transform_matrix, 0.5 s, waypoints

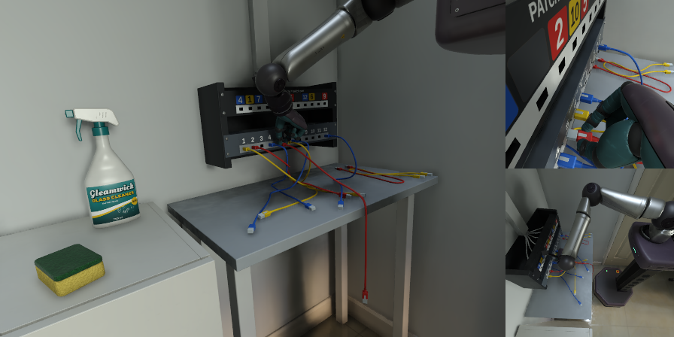R 605 47 937, 52 -3 -86, -8 -100 -1, 1, tips 14 36 124, 17 59 126, 6 45 62, -10 43 56, -22 42 51. Base. Camera -43 588 1031, 82 -53 -20, -56 -83 -8
matrix: 0.853 -0.075 0.517 0.605 -0.067 -0.997 -0.034 0.047 0.518 -0.005 -0.855 0.937; gripper: 0.001; thumb: 0.014 0.036 0.124; index: 0.017 0.059 0.126; middle: 0.006 0.045 0.062; ring: -0.010 0.043 0.056; little: -0.022 0.042 0.051
base: 0.000 0.000 0.000

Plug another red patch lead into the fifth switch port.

matrix: 0.852 -0.075 0.517 0.611 -0.068 -0.997 -0.034 0.048 0.518 -0.006 -0.855 0.937; gripper: 0.000; thumb: 0.015 0.049 0.120; index: 0.019 0.044 0.121; middle: 0.006 0.045 0.063; ring: -0.010 0.044 0.056; little: -0.021 0.041 0.051
base: 0.000 0.001 0.000
